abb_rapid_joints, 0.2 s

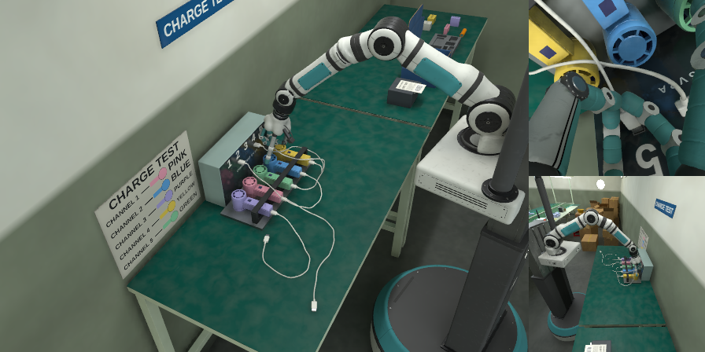R joints -15 54 78 -2 28 2, 756 180 116, 32 7 -94, 91 24 33, 0, tips 0 -5 136, 95 -31 142, 10 3 138, -9 2 138, -98 -32 141. Torso joints 759. Base. Camera -248 1257 1218, 53 -54 -65, -75 -65 -7
MoveAbsJ [-14.8,54.3,78.3,-2.3,27.9,2.0], vmax, fine, tool0;
g_MoveTo 0.3;
Set_thumb [0.0,-4.8,136.1];
Set_index [94.8,-30.8,142.2];
Set_middle [9.7,3.2,138.4];
Set_ring [-9.2,2.4,138.1];
Set_little [-98.5,-31.8,141.0];
Set_torso [758.6];
Set_base [0.0,0.0,0.0];

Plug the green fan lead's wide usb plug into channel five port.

MoveAbsJ [-14.8,54.0,78.6,-2.5,27.0,2.2], vmax, fine, tool0;
g_MoveTo 0.0;
Set_thumb [0.0,2.8,131.4];
Set_index [90.9,-29.3,144.2];
Set_middle [-1.3,-1.6,133.1];
Set_ring [1.2,-2.1,133.2];
Set_little [-100.1,-33.0,139.6];
